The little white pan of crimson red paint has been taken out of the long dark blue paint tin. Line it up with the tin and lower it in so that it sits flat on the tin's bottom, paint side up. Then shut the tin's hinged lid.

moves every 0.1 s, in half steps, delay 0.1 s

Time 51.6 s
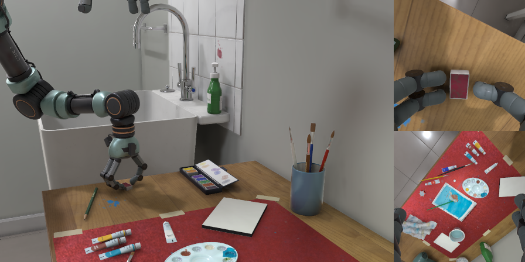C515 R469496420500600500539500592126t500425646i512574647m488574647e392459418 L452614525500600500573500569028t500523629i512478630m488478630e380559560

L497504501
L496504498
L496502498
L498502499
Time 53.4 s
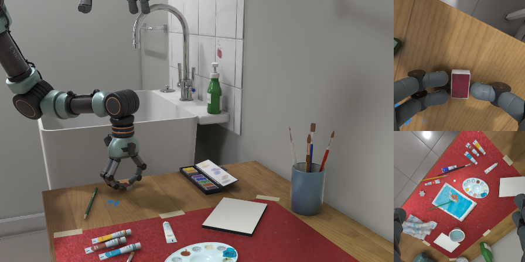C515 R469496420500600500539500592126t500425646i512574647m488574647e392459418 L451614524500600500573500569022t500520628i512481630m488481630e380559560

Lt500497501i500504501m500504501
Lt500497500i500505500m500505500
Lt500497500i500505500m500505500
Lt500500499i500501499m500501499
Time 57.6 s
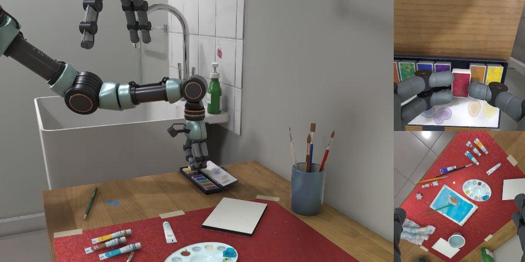C515 R469508420500600500539500592126t500425646i512574647m488574647e392471418 L499608544500600500460500592015t500518629i512486631m488486631e420553550

L499502497
L496504498
L496506498500498500500
L498506499
L498504499
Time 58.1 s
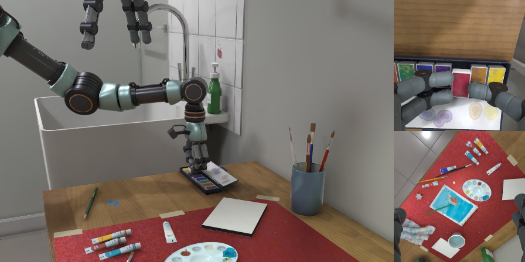C515 R469508420500600500539500592126t500425646i512574647m488574647e392471418 L499609544500600500460500591015t500518629i512486631m488486631e420553550

L498504499
L496506500
L496508498
L496506498
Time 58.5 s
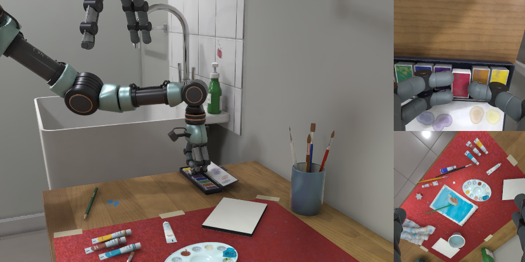C515 R469508420500600500539500592126t500425646i512574647m488574647e392471418 L500611544500600500459500591015t500518629i512486631m488486631e420553549

L496504498
L497504501
L497504501
L496500498
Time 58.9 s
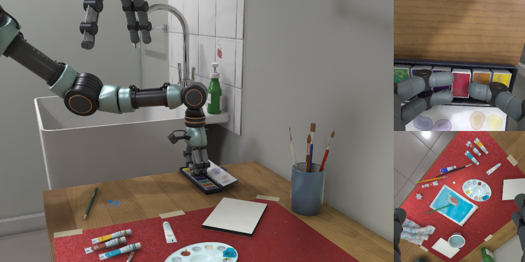C515 R469508420500600500539500592126t500425646i512574647m488574647e392471418 L499613544499600500459500591015t500518629i512486631m488486631e420554549

L496500498
hold
L496496498
hold
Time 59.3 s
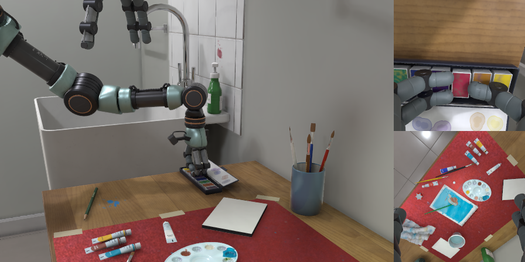C515 R469508420500600500539500592126t500425646i512574647m488574647e392471418 L499613544500600500459500591015t500518630i512486631m488486631e420554549

hold
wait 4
Lt500498499i500501499m500502499
Lt500501500i500501500m500501500
Lt500502500i500498500m500498500
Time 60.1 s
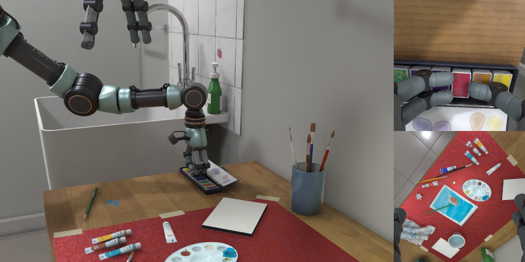C515 R469508420500600500539500592126t500425646i512574647m488574647e392471418 L499613544500600500459500591015t500518629i512486631m488486631e420554549

L498496499t500503500i500497500m500497500
Lt500503500i500496500m500496500
Lt500501500i500496500m500496500
hold
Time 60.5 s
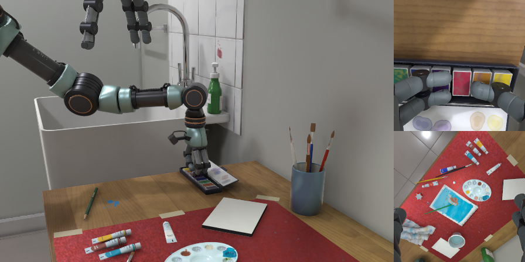C515 R469508420500600500539500592126t500425646i512574647m488574647e392471418 L500613544500600500459500591021t500521630i512483631m488483631e420553549

hold
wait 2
L496494498
L496488498
L496478500500492500500t500504500i500496500m500495500
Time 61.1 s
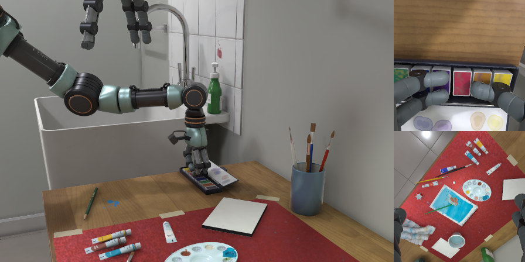C515 R469508420500600500539500592126t500425646i512574647m488574647e392471418 L499612544499600500459500591022t500521630i512481631m488481631e420554549

L497470501500478500500
L498466499500464500500t500507501i500493500m500493500
L502462496500450500500t500506501i500494500m500494500
L504466495500444500500t500506500i500494500m500495500
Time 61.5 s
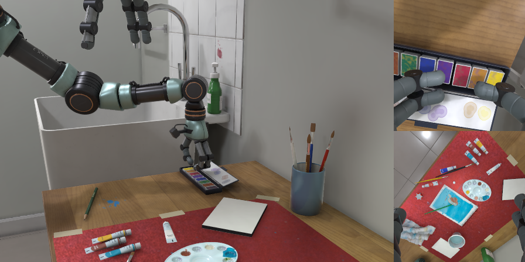C515 R469508420500600500539500592126t500425646i512574647m488574647e392471418 L500607544500600500442500581033t500526630i512476631m488475631e420553550

L509474493500442500500t500509503i500488507m500488507
L512484492502444501500t500505500i500495499m500495499
L513492490502442501500t500506505i500489509m500489509
L515496491500442500500t500506507i500491509m500491509
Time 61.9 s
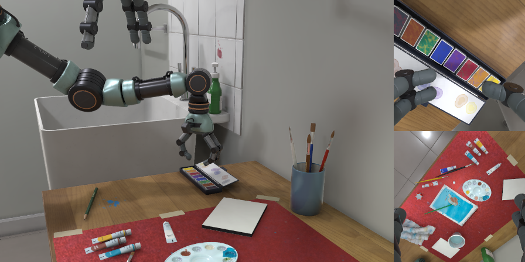C515 R469508420500600500539500592126t500425646i512574647m488574647e392471418 L502602543499600500413499550050t500534631i512467634m488467634e423550548

L514496493500442500500t500513513i500488511m500489511
L513496490500442500500t500505507i500497505m500497505
L513496490502442501500t500512506i500492503m500492503
L512496492502444501500t500514503i500485502m500485502
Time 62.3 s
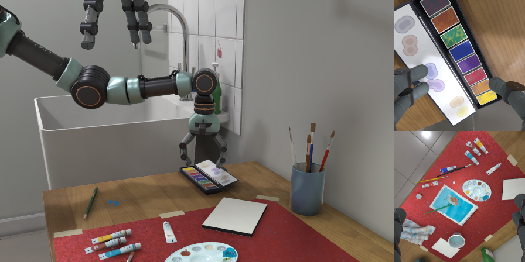C515 R469508420500600500539500592126t500425646i512574647m488574647e392471418 L506602541498600500400498508071t500544643i512456645m488456645e426547544

L512498492500444500500t500524502i500479502m500479502
L509498493500448500500t500521501i500480501m500480501
L506496496500456500500
L502496496500470500500t500506500i500491499m500491499
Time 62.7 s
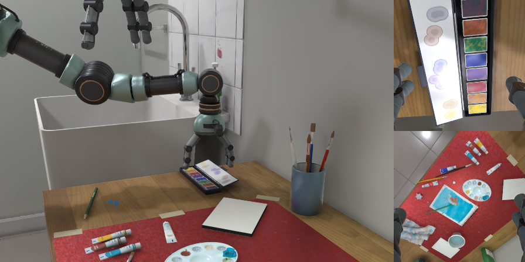C515 R469508420500600500539500592126t500425646i512574647m488574647e392471418 L509602540498600499405498469120t500569646i512432647m488432647e430544541

Lt500504499
hold
hold
hold
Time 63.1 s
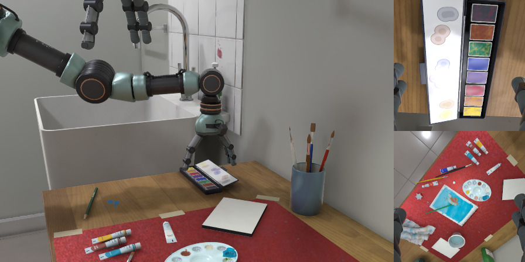C515 R469508420500600500539500592126t500425646i512574647m488574647e392471418 L510602539498600499408498460126t500574646i512426646m488426646e431543540

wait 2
L494496499
hold
L496496500
hold
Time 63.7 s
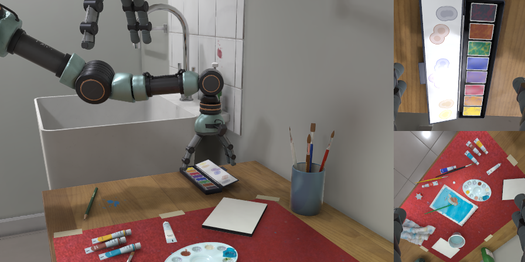C515 R469508420500600500539500592126t500425646i512574647m488574647e392471418 L509602539498600499408498460126t500575645i512426646m488426646e430543540

hold
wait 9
L496508500t500498500i500501500m500501500
L496520500t500495501i500504501m500504501
L496528498t500496500i500504500m500504500
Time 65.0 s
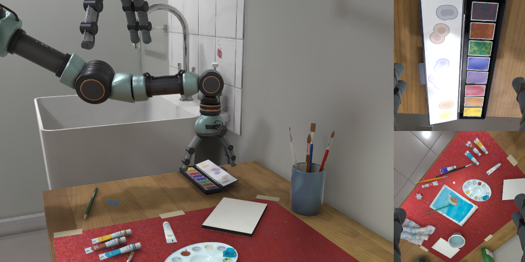C515 R469508420500600500539500592126t500425646i512574647m488574647e392471418 L509604540498600499408497460126t500574645i512427647m488427647e430543540

L498528499t500498501i500502501m500502501
L496524498t500495502i500504501m500504501
L496516498t500497500i500502500m500502500
L496508498t500498500i500502500m500502500
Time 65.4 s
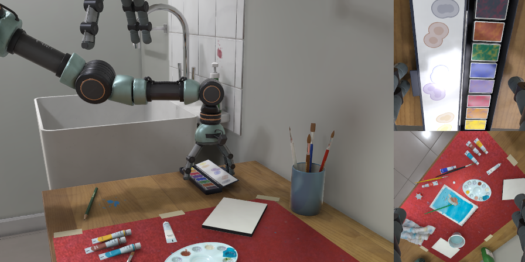C515 R469508420500600500539500592126t500425646i512574647m488574647e392471418 L509610540498600499408497460120t500569647i512431648m488431648e431543539

Lt500496501i500503501m500503501
Lt500501499i500498499m500498499
Lt500499500i500501500m500501500
Lt500501499i500500499m500500499
Lt500497499i500503499m500503499
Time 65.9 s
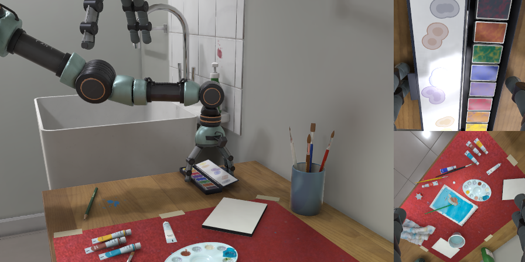C515 R469508420500600500539500592126t500425646i512574647m488574647e392471418 L510611540498600499408498460116t500566646i512433647m488434647e431543538

Li500503499m500503499
Lt500497499i500504499m500504499
Lt500498500i500505500m500505500
Lt500498500
Lt500498501i500503501m500503501
Lt500494501i500505501m500505501
Lt500491501i500507501m500507501
L496496498501498498500t500495501i500504501m500504501
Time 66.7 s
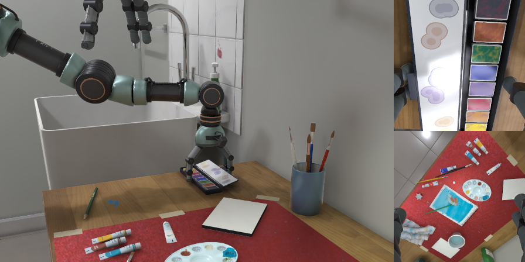C515 R469508420500600500539500592126t500425646i512574647m488574647e392471418 L510611540498600499408498460103t500561646i512441647m488441647e431543538

L494490498504498491500t500494501i500505501m500505501
L490486498508500482500t500494501
L486486496509500478500t500492500i500506500m500506500
L484486496509500478500t500492500
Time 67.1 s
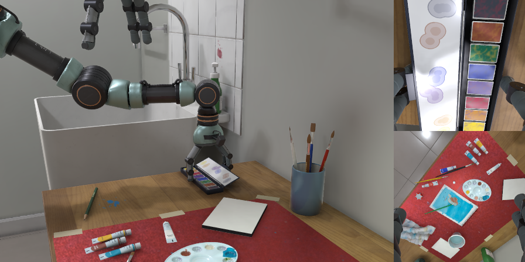C515 R469508420500600500539500592126t500425646i512574647m488574647e392471418 L510610539502600501409503460097t500559647i512444648m488444648e426549541

L485486494511500479500t500492500i500506500m500506500
L487488495511500479500t500492500i500506500m500506500
L487488495509500478500t500493500i500506500m500506500
L487488495510500476500t500494500i500506500m500506500
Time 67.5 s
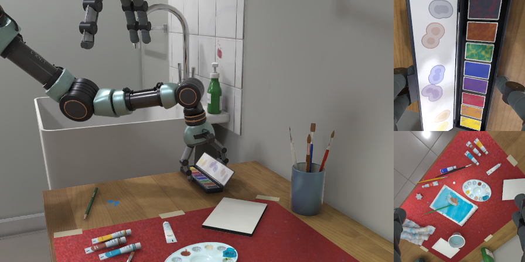C515 R469508420500600500539500592126t500425646i512574647m488574647e392471418 L507607539521597510411523461085t500552646i512449647m488450647e417558546

L484490496510500476500t500494499i500506499m500506499
L483492493509500478500t500494499i500506499m500505499
L483492493509500480500t500493499i500506499m500506499
L485494494508500482500t500493500i500506500m500506500
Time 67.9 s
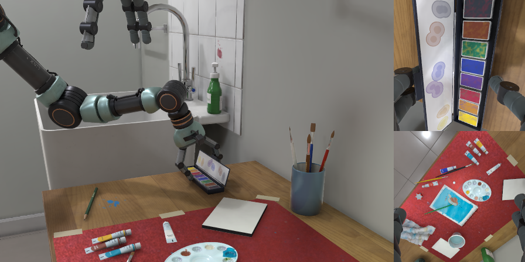C515 R469508420500600500539500592126t500425646i512574647m488574647e392471418 L505605538538591517417541463071t500545646i512457647m488456647e407564550

L489496495505500487500t500501500i500499500m500499500
L491500496
Lm500497500
hold
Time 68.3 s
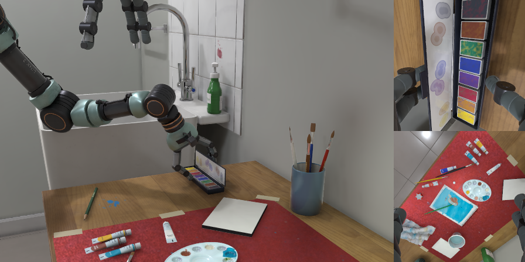C515 R469508420500600500539500592126t500425646i512574647m488574647e392471418 L503605537546586521421550465064t500541646i512460646m488459646e402567551

Lt500498500i500502500m500502500
L496498498t500497500
L494500498t500499500i500501500m500501500
L493502497500502500500t500499500i500501500m500501500
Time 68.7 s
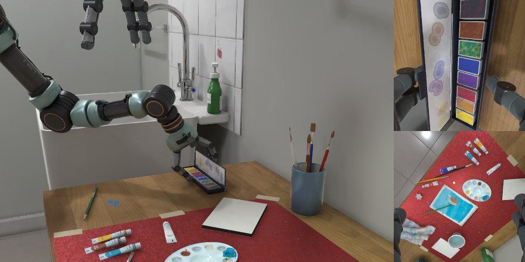C515 R469508420500600500539500592126t500425646i512574647m488574647e392471418 L503605537546587520421550465065t500541646i512459646m488459646e402567551

L491502496t500495500i500504500m500504500
L491500496t500492499i500507500m500507500
L491500496t500491499i500508500m500508500
Lt500491498i500508499m500508499
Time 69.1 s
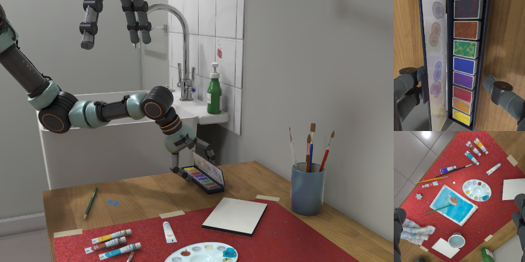C515 R469508420500600500539500592126t500425646i512574647m488574647e392471418 L502606536546587520420550466056t500536645i512463646m488463646e401567552

Lt500500501i500501500m500501500
Lt500503501i500500501m500499500
hold
hold
hold
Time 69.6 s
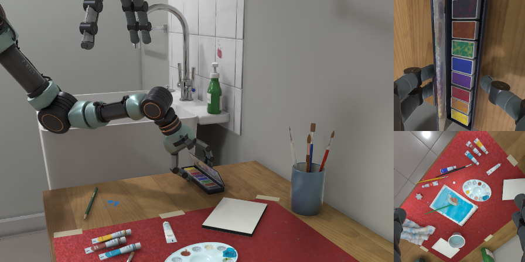C515 R469508420500600500539500592126t500425646i512574647m488574647e392471418 L501606536546587520420550466051t500535645i512466647m488466646e400568552

Li500500499
L499496497
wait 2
L488486497495500511500t500502500i500498500m500498500
L479478493489498521500t500505500i500496500m500496500
